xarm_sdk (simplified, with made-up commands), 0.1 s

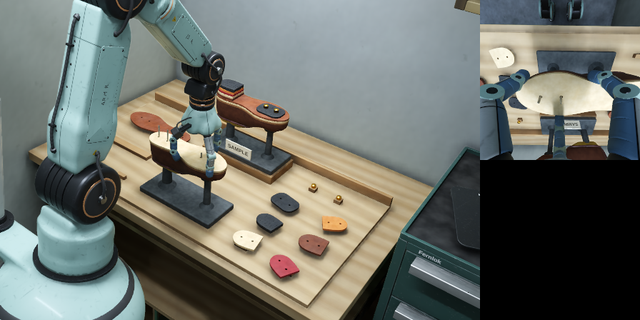R 336 0 176, 0 0 -100, 49 87 0, 101, tips 0 -61 148, 50 27 147, -50 27 147. Base. Camera -554 -706 962, 69 45 -57, 59 -80 7
arm.set_servo_cartesian([335.7, 0.0, 175.5, -179.9, 0.2, 151.0])
arm.set_gripper_position(601)
arm.move_thumb(0.0, -61.2, 147.5)
arm.move_index(49.9, 27.2, 146.8)
arm.move_middle(-49.8, 27.5, 146.7)
base.move(0.0, 0.0, 0.0)

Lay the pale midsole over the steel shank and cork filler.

arm.set_servo_cartesian([335.5, 0.0, 175.7, -179.9, 0.2, 151.0])
arm.set_gripper_position(650)
arm.move_thumb(0.0, -67.2, 147.5)
arm.move_index(53.9, 30.2, 146.9)
arm.move_middle(-53.8, 29.5, 146.7)
